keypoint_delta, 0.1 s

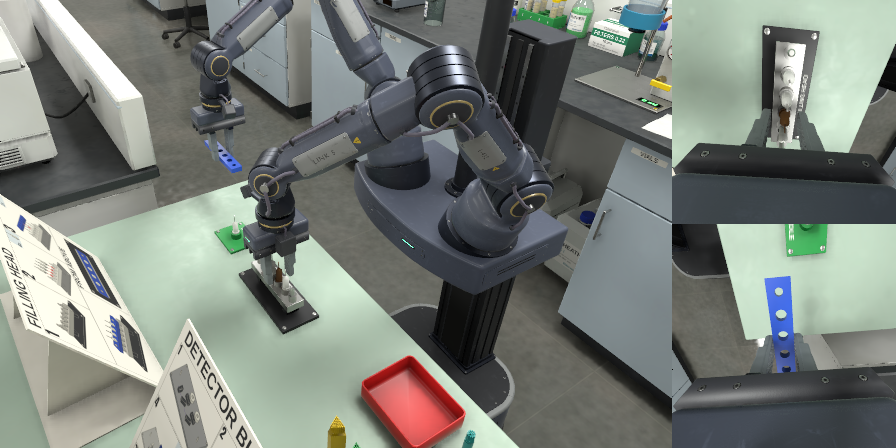R -253 646 1108, 0 100 0, -83 0 -56, 25. L -93 703 760, 0 100 0, 83 0 55, 35. Base. Camera 778, 1 61 79, 100 -2 0

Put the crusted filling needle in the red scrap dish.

R500500500479500486521500514 L500501501490499493512499507 B500500500
